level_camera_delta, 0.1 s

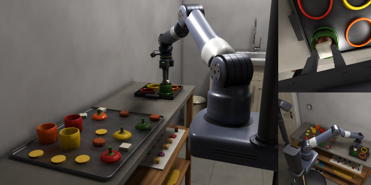R 143 358 1481, 0 100 0, 32 0 95, 33. Base. Camera 461, -1 28 96, 100 3 0

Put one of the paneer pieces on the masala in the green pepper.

R501505500500500500498 B500500500
